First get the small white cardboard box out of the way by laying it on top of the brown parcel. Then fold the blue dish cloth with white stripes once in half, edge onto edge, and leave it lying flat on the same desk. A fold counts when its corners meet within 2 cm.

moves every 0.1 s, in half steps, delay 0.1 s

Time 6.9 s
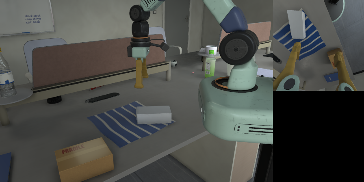C521 R504559427500600500480500402100e541477401

hold
R500504500
R500514500e500514500
R500526500e500528500
R500538500e500538500
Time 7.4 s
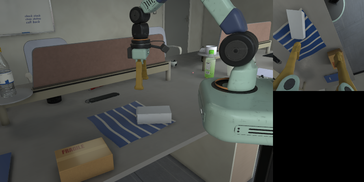C521 R504562427500600500480500402100e541480401

R500548500e499542502
R500550500e499544502
R500546500e499544502
R500544500e500542500
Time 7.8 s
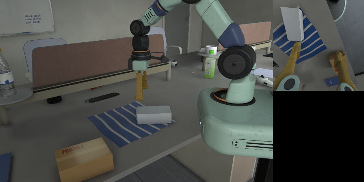C521 R504574427500600500480500402100e540489402

R500542500e500542500
R500540500e500542500
R500540500e500542500
R500540500e500542500
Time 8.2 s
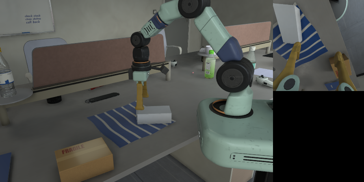C521 R504583427500600500480500402100e540498402

R500542500e500542500
R500542500e500542500
R500542500e500542500
R500540500e501542498
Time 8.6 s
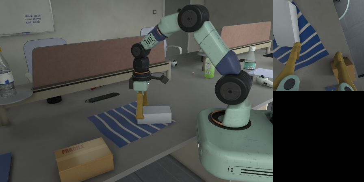C521 R504592427500600500480500402100e540507402

R500534500e504540498
R500524500e505534496
R500512500
hold
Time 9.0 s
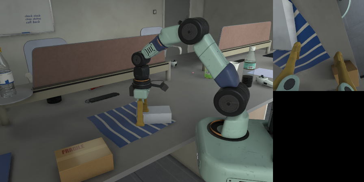C521 R504596427500600500480500402100e541514401

hold
hold
hold
R510504527501496508500
R520504557501492516500
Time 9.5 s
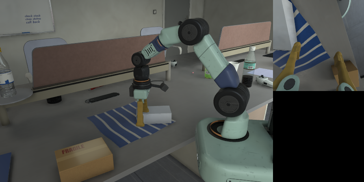C521 R504596429498600500481500402100e542513402

R526504579502488521500
R528506587504486525500
R530508591505486526500
R530506591505486524500
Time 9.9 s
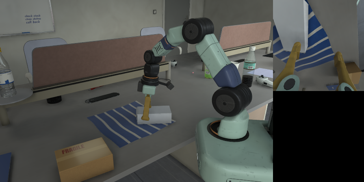C521 R509597444483598500489498401100e548514410

R528504583506488522500
R522504568506490519500
R513502539
R504502515502498504500
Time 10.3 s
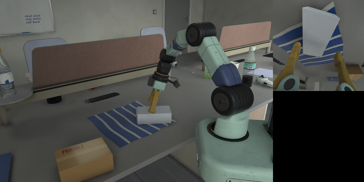C521 R515598460468595500497500400100e552519418

hold
R500500500
hold
R499512502
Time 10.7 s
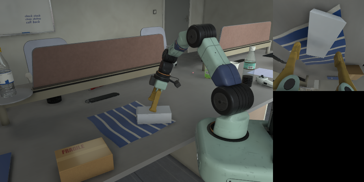C521 R515598460467594501498500400100e552519418

R494536501
R490554500
R489558502
R493546502
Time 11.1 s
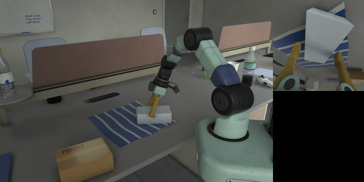C521 R513608460467595501498500400100e549523422

R497522500
hold
hold
hold
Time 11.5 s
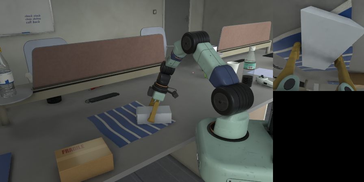C521 R513611460467594501498500400100e549524423

R500500500500500500482
hold
hold
hold
hold
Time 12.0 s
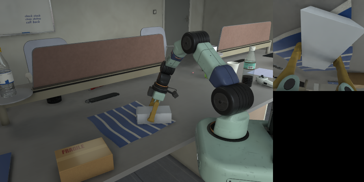C521 R513611460467594501498500400085e549524423

hold
hold
R500500500500500500496
hold
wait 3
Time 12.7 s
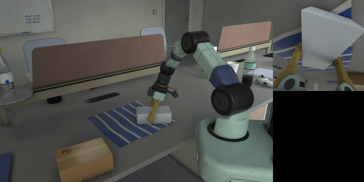C521 R513611460467594501498500400084e549524423

hold
R497470498
R493440490
R480420473
R465416457
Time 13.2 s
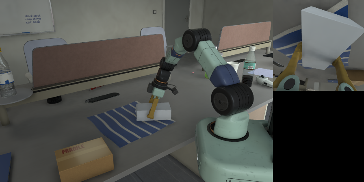C521 R511603459467595501497500400084e550519418

R451424442498496499500
R442438430498492499500
R435464420499486502500
R430486413498482503500
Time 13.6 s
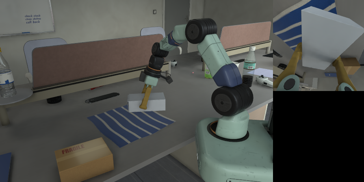C521 R499587444468595500502501400084e548513407

R429496411497480500500
R429500411497480500500
R428502409499480502500
R428504409498480503500
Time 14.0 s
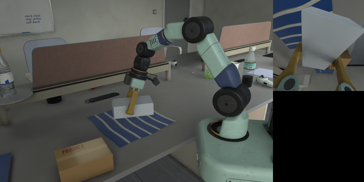C521 R484587425469595496516501401084e542513401

R428502409498480503500
R429502411497480500500
R429502411497480500500
R428502409499480502500
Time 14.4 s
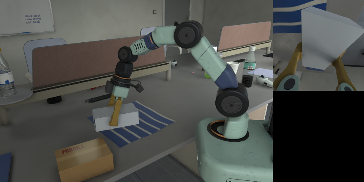C521 R471588409470595492529501404084e533517396

R428502409499480502500
R428504412498480503500
R437516421498486503500
R447524434499492502500
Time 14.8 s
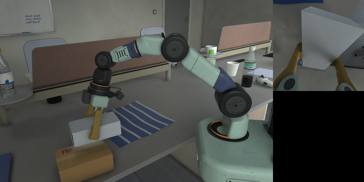C521 R455589388471595487542501409084e522527390

R467516461
R488506486
hold
R500500500
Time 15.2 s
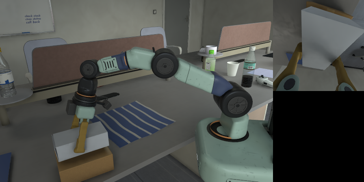C521 R451591383471595487543500410084e519532388

hold
hold
R500516500
R502530501
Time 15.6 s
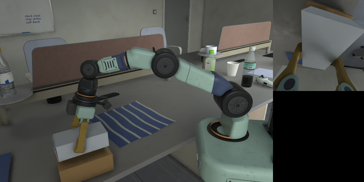C521 R451592383471595486543500410084e518532388

R502528501
R500514500
R500504500
hold
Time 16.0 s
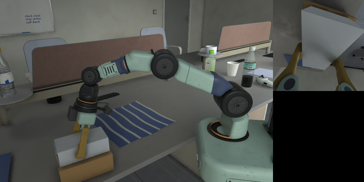C521 R451596383471595486543500410084e518533388

hold
R500500500500500500516
hold
hold
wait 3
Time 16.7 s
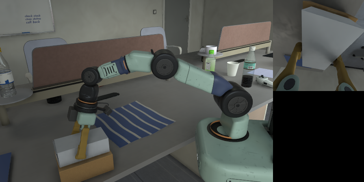C521 R451596383471595486543500410100e518533388

R500486500
R500458500
R508440506498504499500
R520442517498514496500
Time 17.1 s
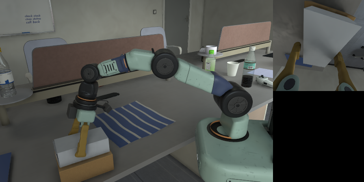C521 R451589384471595486542500409100e519531388

R538460533499530492500
R556482549497546488500
R568496560496556485500
R573502563496560485500
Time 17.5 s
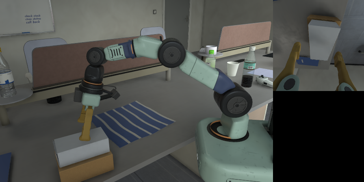C521 R460583391474596491519496402100e527521390

R575504563496560485500
R575504563497560483500
R574504562497560483500
R572506561496560482500
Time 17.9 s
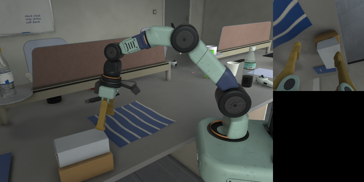C521 R477584406483599499469493405100e535515393

R560518549496562482500
R541536535497562483500
R521554518497558483500
R505566504497554483500
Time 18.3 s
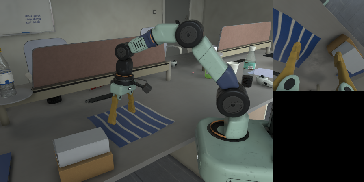C521 R487591414495600500431496428100e535516396

R500556497498540489500
R498528499501520496500
hold
R500498500500500500500
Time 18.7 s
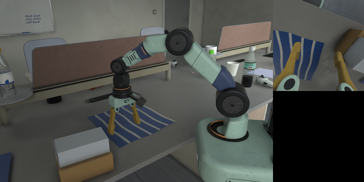C521 R486598414500600500418500442100e531520397

hold
hold
R498512499500500500460
R498526496500500500460
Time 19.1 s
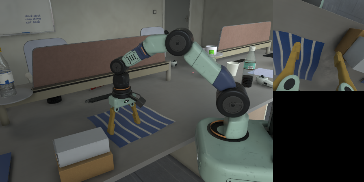C521 R486599414500600500418500442100e530520397

R496532495500500500460
R495532496
R495530496499500502460
R495530496499500502460
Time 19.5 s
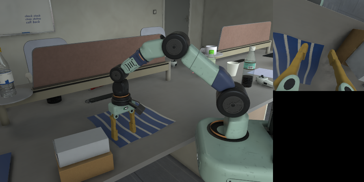C521 R485607412500600500418500442044e528523398

R496530495500500500471
R496530495
R497532498
R498530499
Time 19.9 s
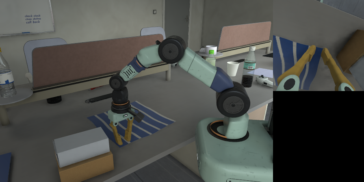C521 R484614412500600500418500442019e525526398

R498522499
R500514500
hold
R500506500
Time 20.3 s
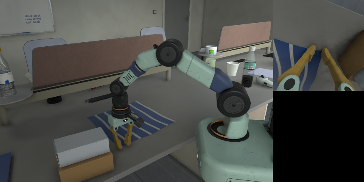C521 R484615412500600500418500442019e524527398

hold
hold
R500508500500500500491
R500510500500500500491
R500510500498500499491
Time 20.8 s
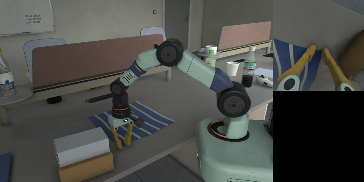C521 R484615412499600501418500442019e524527398

hold
R499508502500500500495
R499508502500500500495
hold
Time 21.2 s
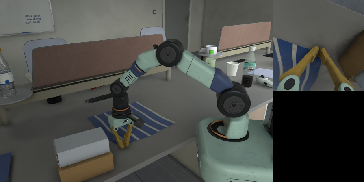C521 R484616412499600500418500442002e524527398

hold
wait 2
R502494474
R508482449
R518470451498498503500
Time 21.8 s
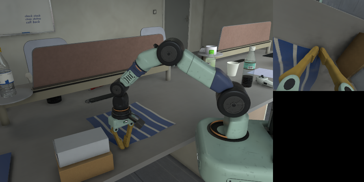C521 R485614406499600500418500442002e525525395

R527458473495498506500
R531442505491496513500
R533432532487496518500
R537430547485496521500
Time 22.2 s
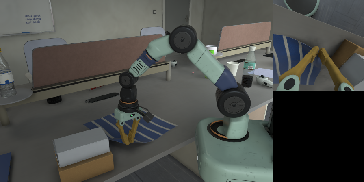C521 R491603406490599494420489441002e536515395

R541434552486494522500
R543442556487494521500
R548448560487494521500
R550454564487494521500
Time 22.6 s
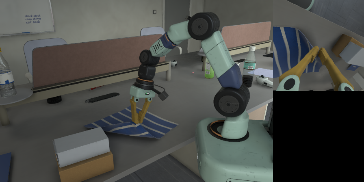C521 R500590418475595484426470440002e549509399

R551460565487494521500
R549466561489494519500
R545472553491496516500
R528482533496498509500
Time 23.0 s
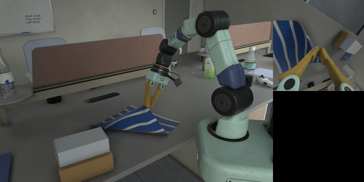C521 R511582431461588474434454441002e555509404

hold
hold
hold
hold
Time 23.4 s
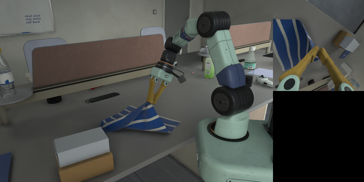C521 R512582432461588474435454440002e556509405

hold
hold
hold
hold
hold
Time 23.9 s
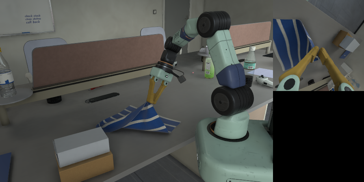C521 R512582432461588474435454440002e556509405

R519508511494488505500
R536516522489478512500
R546520529488474516500
R547520527488474516500
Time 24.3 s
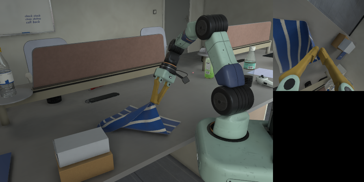C521 R518584435459583464446445436002e557513413

R547522524488474516500
R547526524491478513500
R550538527495486506500
R553548526
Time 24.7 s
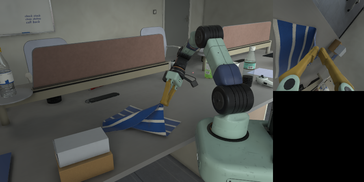C521 R528590441457576452462436433002e560522425

R549552524
R545554520
R540554517
R535554516
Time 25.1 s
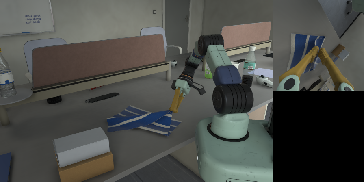C521 R539603446457576451462436433002e565530431

R531550515
R525542513
R514526508
hold
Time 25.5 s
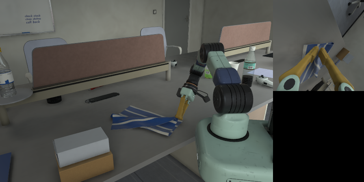C521 R543611448458576451462436433002e567537434

hold
hold
R500498500500500500517
hold
R500500500
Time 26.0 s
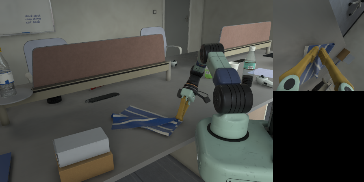C521 R543610448458577452462436433002e567537434

hold
hold
hold
hold
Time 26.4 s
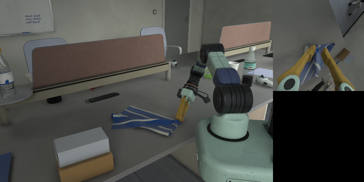C521 R543610448458577452462436433019e567537434

hold
R499486504
R500464510502498501500
R480456510509494502500
R444468506518490503500
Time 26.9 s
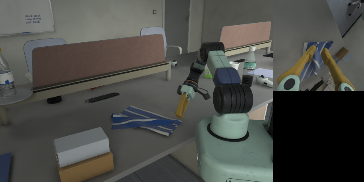C521 R542605450458578453464438430019e566534433

R414482499526486505500
R402488495528484506500
R400490494530484507500
R400494494530484507500
